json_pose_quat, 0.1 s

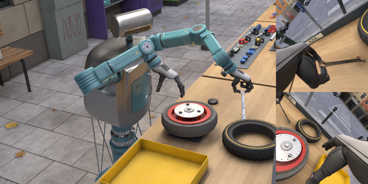R 447 -262 265, 0 0 -100, 100 0 0, 96, tips 15 -12 123, 21 106 124, 4 106 125. L 672 118 114, 0 0 -100, -91 -42 0, 6, tips 18 -32 106, 18 -61 108, 6 -45 63. Base. Camera 1094 -1644 1020, -45 78 -44, 88 47 -8
{"right": {"position": [0.447, -0.262, 0.265], "rotation": [0.002, -0.709, -0.706, -0.001], "gripper": 0.096, "thumb": [0.015, -0.012, 0.123], "index": [0.021, 0.106, 0.124], "middle": [0.004, 0.106, 0.125]}, "left": {"position": [0.672, 0.118, 0.114], "rotation": [0.002, -0.843, 0.537, -0.001], "gripper": 0.006, "thumb": [0.018, -0.032, 0.106], "index": [0.018, -0.061, 0.108], "middle": [0.006, -0.045, 0.063]}, "base": [0.000, 0.000, 0.000]}

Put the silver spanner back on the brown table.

{"right": {"rotation": [0.002, -0.709, -0.705, -0.001]}, "left": {"position": [0.659, 0.146, 0.080], "rotation": [0.001, -0.843, 0.537, 0.000], "gripper": 0.000, "thumb": [0.017, -0.036, 0.104], "index": [0.019, -0.054, 0.105]}}
